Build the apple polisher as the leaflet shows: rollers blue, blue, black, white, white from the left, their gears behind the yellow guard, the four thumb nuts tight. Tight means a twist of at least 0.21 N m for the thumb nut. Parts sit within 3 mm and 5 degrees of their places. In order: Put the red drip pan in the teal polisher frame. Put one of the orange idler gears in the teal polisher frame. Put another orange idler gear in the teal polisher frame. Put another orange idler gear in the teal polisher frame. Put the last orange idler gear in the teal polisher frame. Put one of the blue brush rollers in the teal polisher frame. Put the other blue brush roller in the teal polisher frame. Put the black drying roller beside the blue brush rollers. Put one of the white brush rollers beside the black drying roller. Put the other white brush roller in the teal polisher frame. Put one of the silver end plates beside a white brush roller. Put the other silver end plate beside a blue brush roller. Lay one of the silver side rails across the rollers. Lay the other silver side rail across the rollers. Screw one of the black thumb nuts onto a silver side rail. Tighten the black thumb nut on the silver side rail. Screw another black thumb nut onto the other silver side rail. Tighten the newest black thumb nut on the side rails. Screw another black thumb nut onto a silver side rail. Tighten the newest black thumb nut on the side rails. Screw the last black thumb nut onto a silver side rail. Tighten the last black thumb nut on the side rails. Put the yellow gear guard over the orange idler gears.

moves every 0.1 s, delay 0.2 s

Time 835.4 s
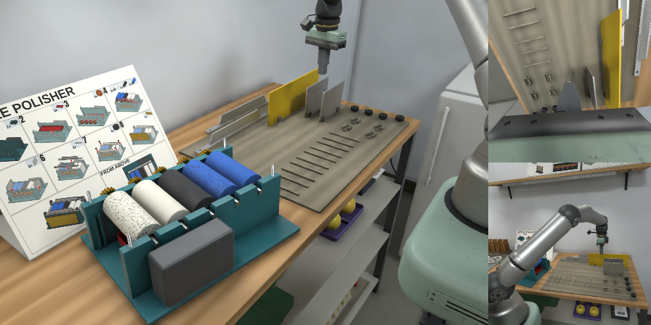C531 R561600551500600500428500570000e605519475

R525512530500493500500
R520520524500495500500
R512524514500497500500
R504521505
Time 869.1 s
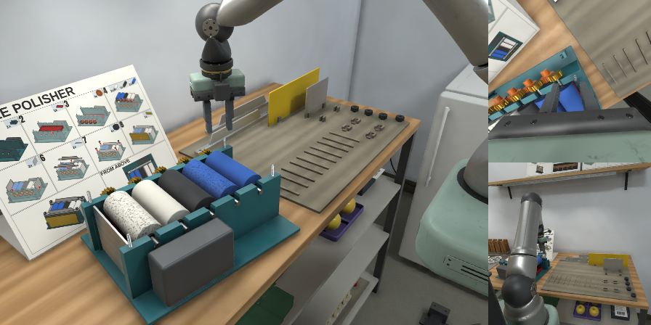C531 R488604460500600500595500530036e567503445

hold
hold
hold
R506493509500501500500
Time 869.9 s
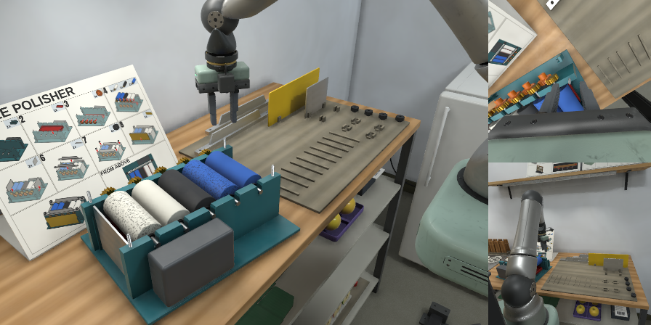C531 R493600467500600500597500526036e571500446

R530496545500509500500
R530498546500511500500
R530498546500512500500
R530499546500512500500
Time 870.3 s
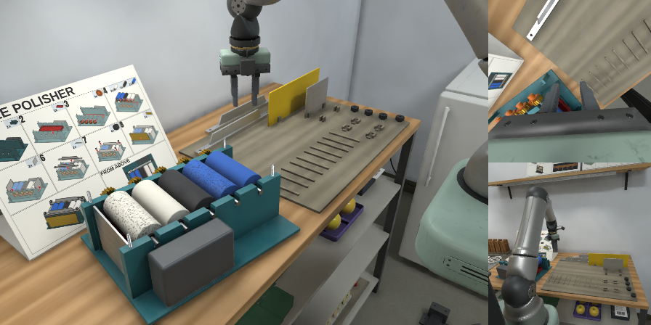C531 R505598487500600500599500512036e578498452

R530500546500512500500
R530501545500513499500e512504518
R529501545500514499500
R529501546500514500500
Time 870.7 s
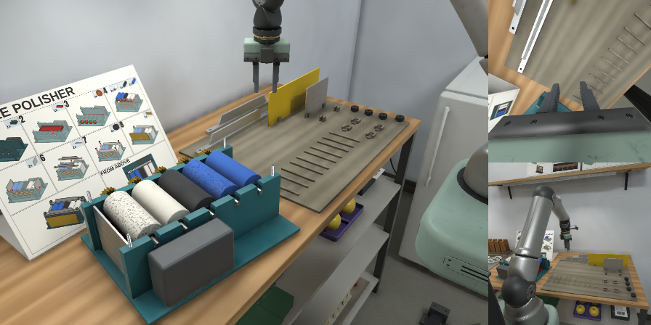C531 R519598507500600500600500493036e584499459

R530501546500514500500
R530501546500514500500
R530501546501513500500
R530502545501513500500
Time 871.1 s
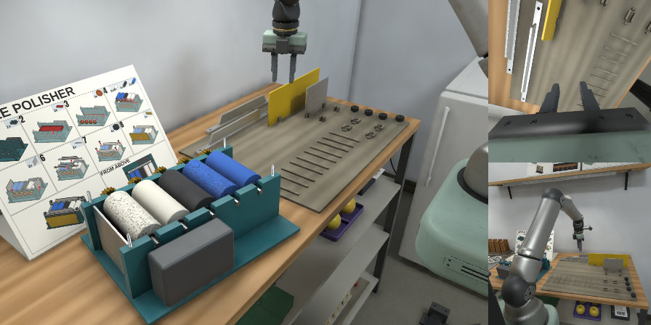C531 R532598528500600499596500472036e587502467

R530503546500512500500
R529504546500511500500
R530505546501511500500
R530505545501510500500
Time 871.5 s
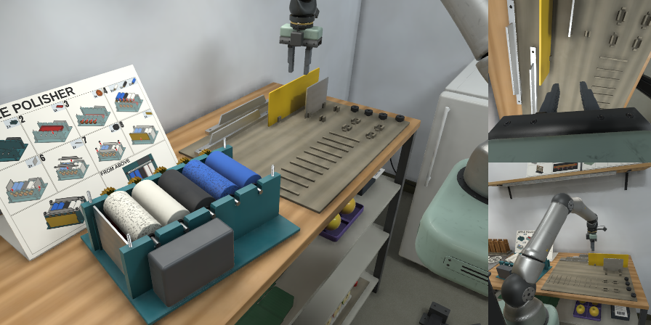C531 R545599548500600499589500454036e590509477

R530507545500509500500
R528510543500508500500
R525514538501506500500
R516518525501504500500
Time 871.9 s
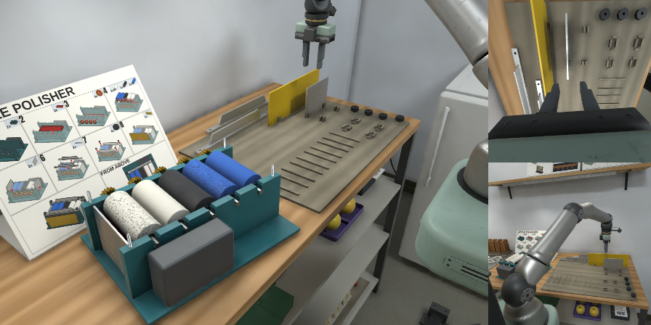C531 R557602568500600500582500442036e593522488

R508520512
R502513504
hold
hold
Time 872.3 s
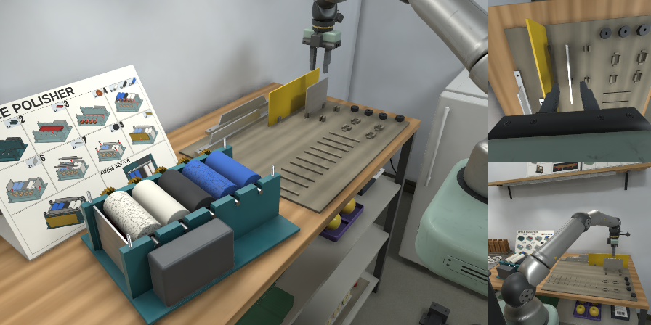C531 R562610575500600500579500439036e594530493

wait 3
R499500499
hold
R499500500
hold
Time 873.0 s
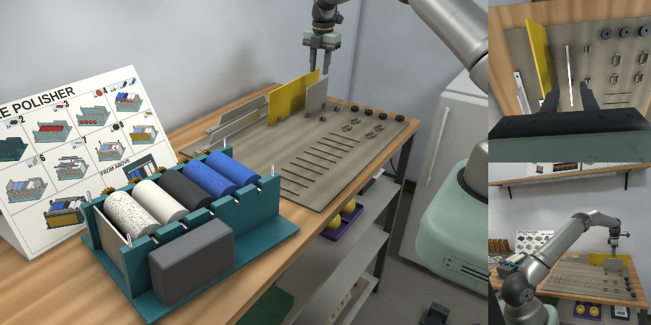C531 R562609575500600500579500439036e594529493

hold
hold
R501512499e503503503
R502524499500501500500
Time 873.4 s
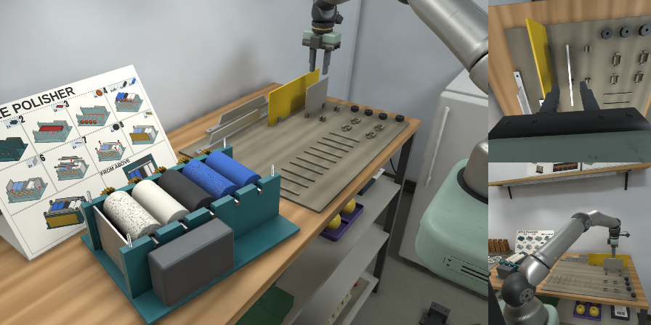C531 R562610575500600500579500439036e594530493

R502527500
R500523500
R500514500
hold
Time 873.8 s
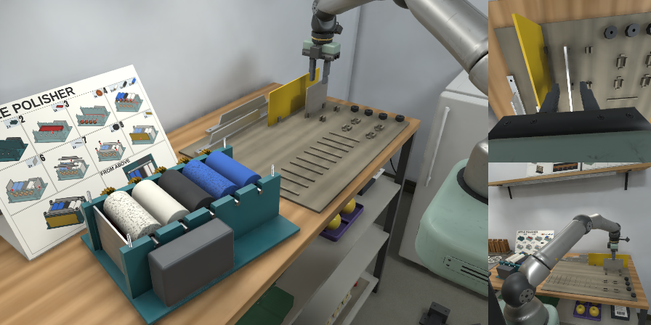C531 R562620575500600500579500439036e595533495

R500500500
R500500500500500500464
hold
hold
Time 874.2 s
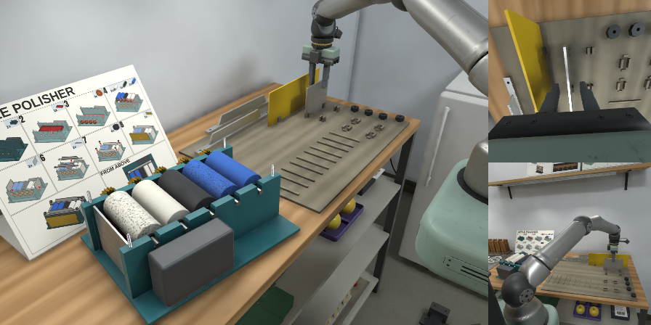C531 R562621575500600500579500439022e594534495

hold
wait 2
R500487499
R499475497500499500500
R493469484500497500500
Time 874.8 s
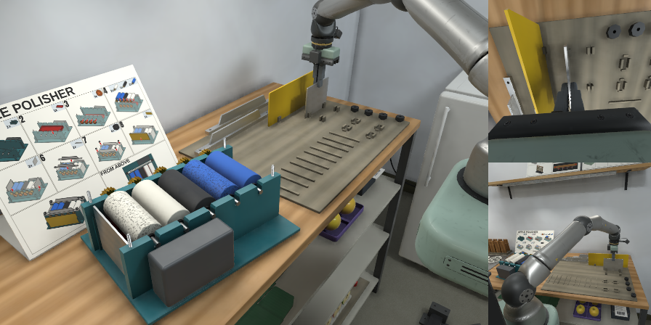C531 R562621574500600500579500439004e595533494

R486472470499494500500
R480474459500491500500
R478478454500489500500
R478481452499487500500
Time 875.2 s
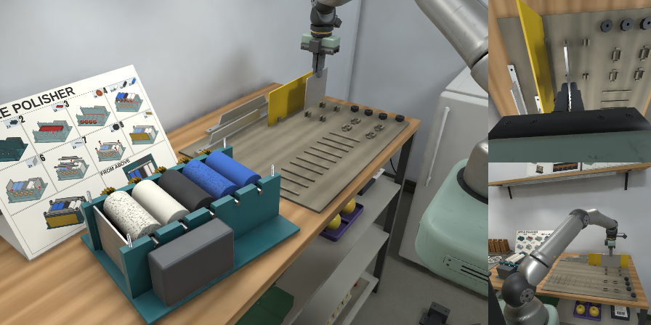C531 R558608566500600500583500444004e594518486

R478482452499486500500
R478483452500485500500
R477484451500483500500e502475474
R477485451500483500500
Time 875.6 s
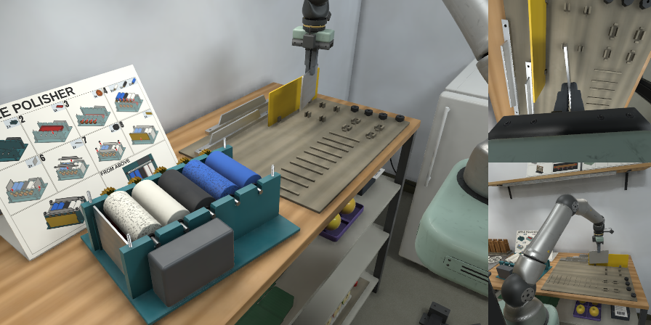C531 R548600544500600500592500462004e593504472

R478485452499482500500
R477485451499481499500
R477486451500481499500
R477487451500482500500
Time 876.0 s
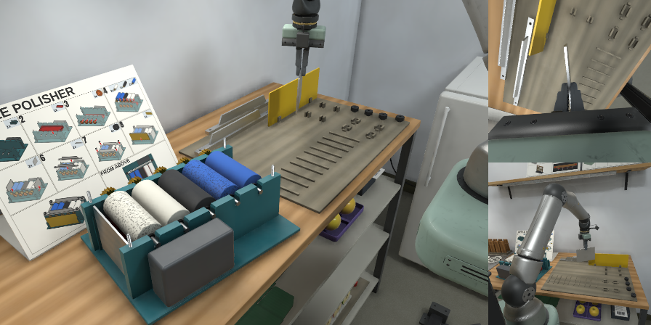C531 R539594523500600500599500488004e594495461

R477487451499481500500
R478487452499481500500
R478487451500482500500
R477487450500482500500
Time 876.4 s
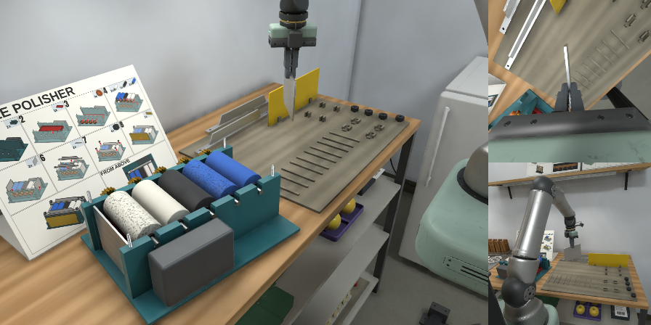C531 R529588501500600500599500517004e594489451

R477488451500483500500
R477489452500484500500e499496487
R477489450499485500500
R477490451499486500500
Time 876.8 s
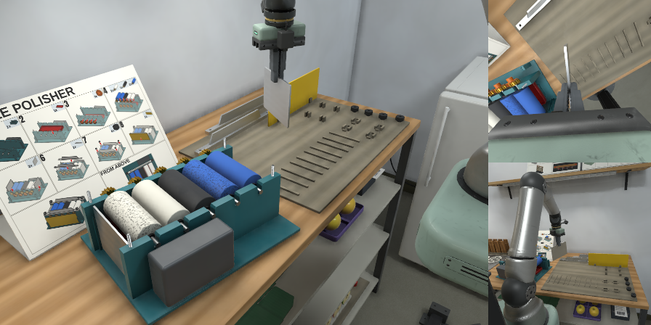C531 R519583479500600501590500543004e593486443

R477491450500488500500
R478495451500490500500
R479499456500491501500
R485508470500494501500
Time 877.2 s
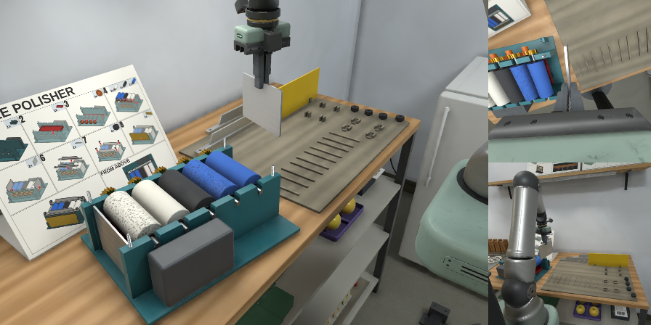C531 R509579457500600501580499560004e590486438

R492515484500497500500
R497511494
hold
hold
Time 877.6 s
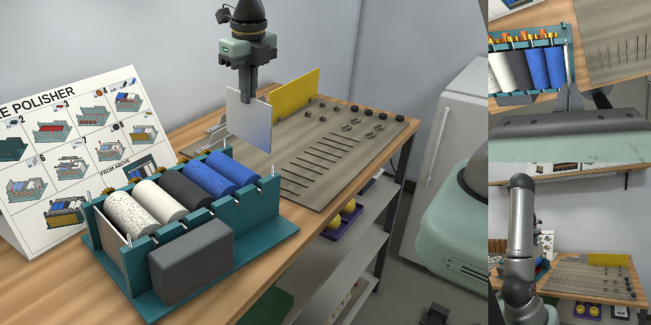C531 R503583446500600501575500566004e586487437

hold
R501507500
R502514500
R501518500
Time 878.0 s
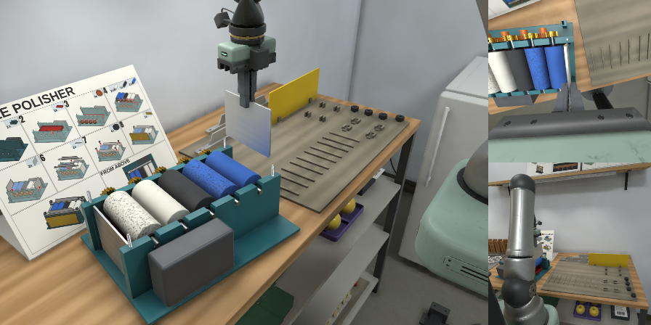C531 R503583446500600501575500566004e585488437

R500518500
R500514500
R500510500
R500510500
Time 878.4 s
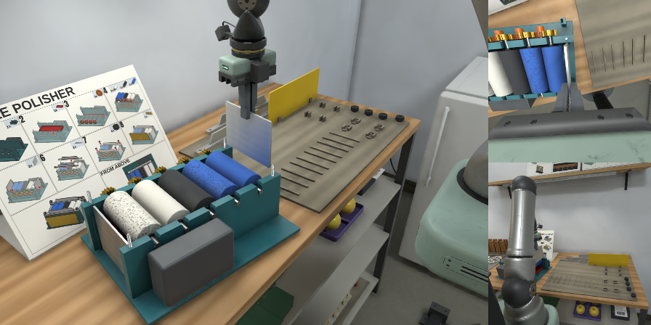C531 R504591446500600501575500566004e583489438

R500512500
R500513500
R500512500
R500511500
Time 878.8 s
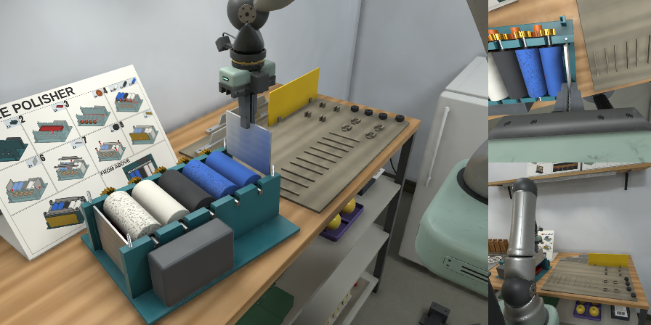C531 R504596446500600500575500566004e581491439

R501511500
R501516500
R500523500
R499529500e487511509
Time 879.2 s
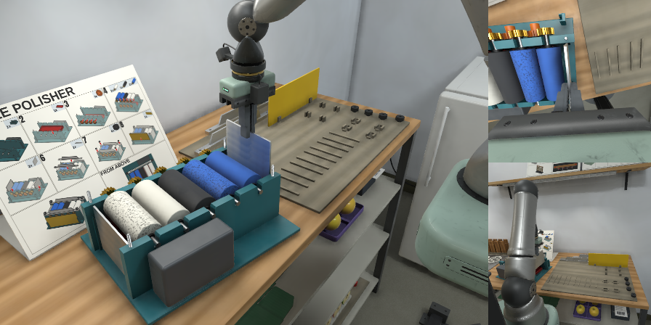C531 R504602446500600501575500566004e578493440

R500531500
R501525500
R500517499
R500512500
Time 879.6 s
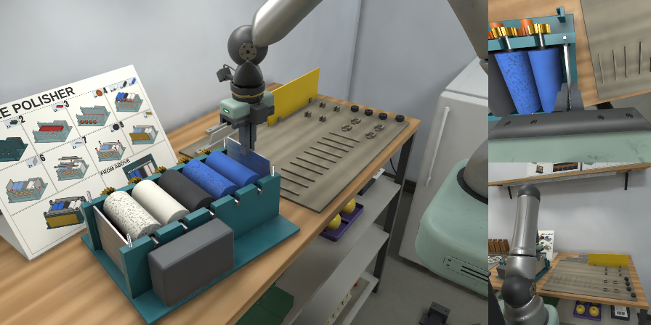C531 R504615446500600500575500566004e572498443

R500510500
R500505500
hold
hold
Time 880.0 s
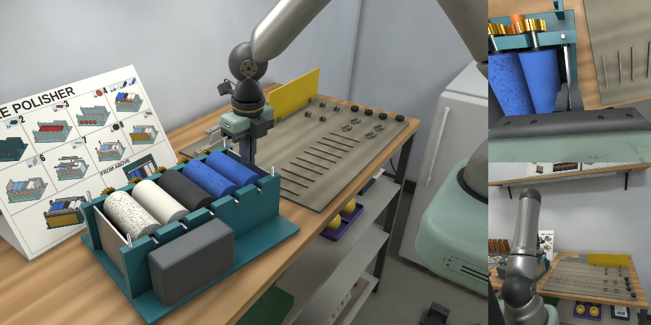C531 R504620446500600500575500566004e570499444

R501500501500500500514
R501500501500500500509
hold
hold
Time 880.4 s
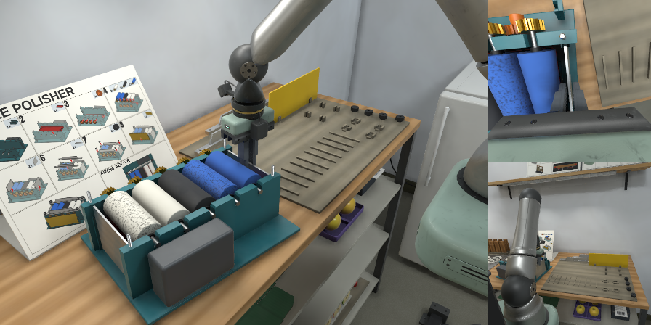C531 R504620446500600501575500566013e570499444

hold
hold
hold
hold
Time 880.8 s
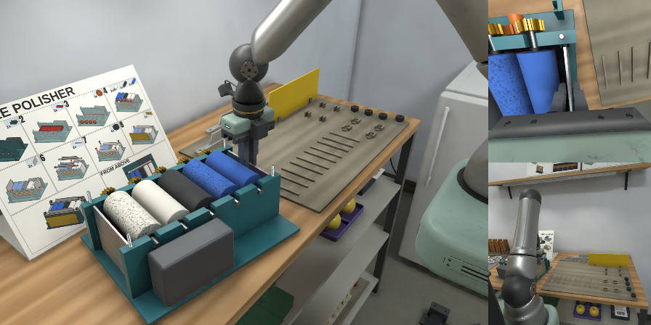C531 R504620446500600501575500566013e570499444

R500488500
R500475502500502500500
R496469513500507500500
R492472525500512500500
R489482533500516500500
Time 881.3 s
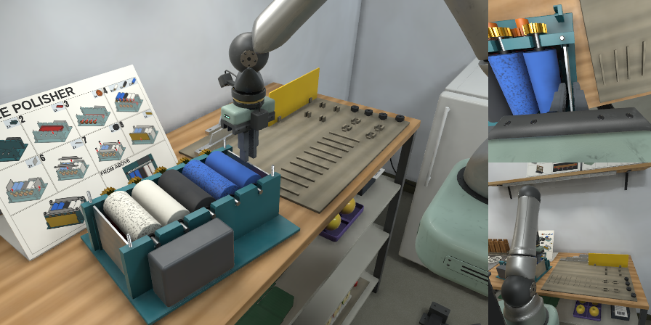C531 R503611448500600501578500562013e574496443

R488491535500517500528
R488498535500518500500
R490500533500518500500
R490502531500519500500
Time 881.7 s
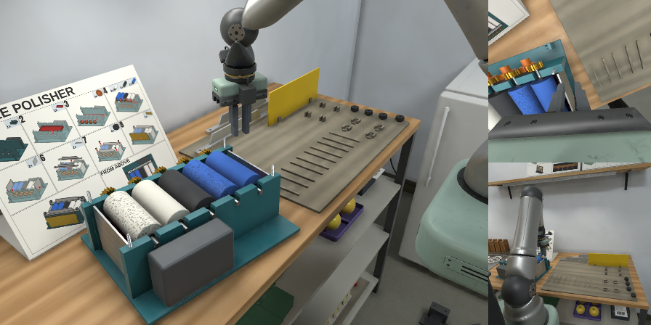C531 R498606463500600501591500541041e573499446

R490503529500519500500
R490504528500518500500
R491504528500518500500
R491505528500518500500
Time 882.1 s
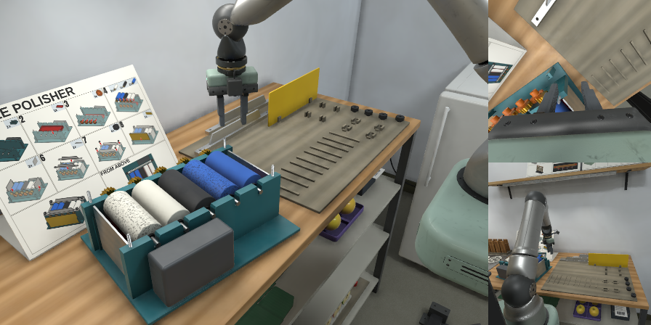C531 R494607476500600500599500513041e568504450

R491505527500518501500e492515512
R491505527501518501500e492516512
R491505528501518500500
R490506529500518500500
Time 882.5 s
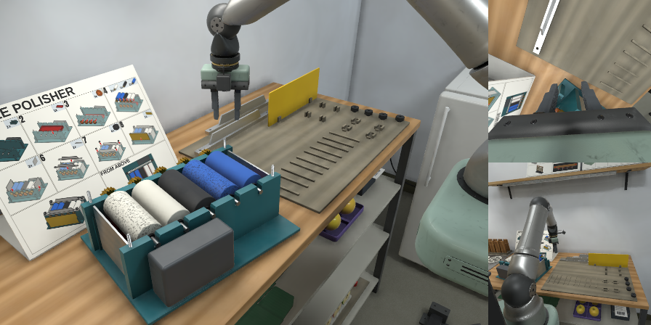C531 R490609488500600500599500485041e564511455

R490507530500518500500
R489509532500518500500
R488511534500518501500
R488516536500517501500
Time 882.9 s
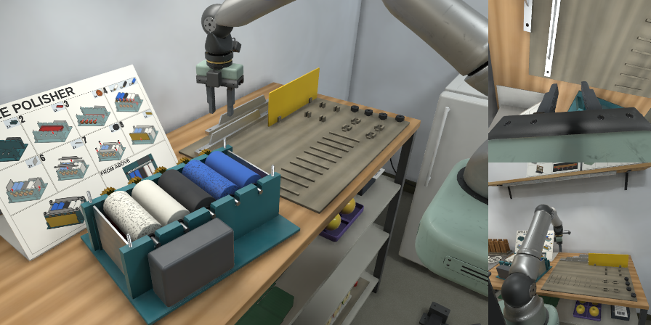C531 R485612501501600500591499459041e559522460

R489521535501515500500
R492524523501510500500
R497522510
R499513503500501501500
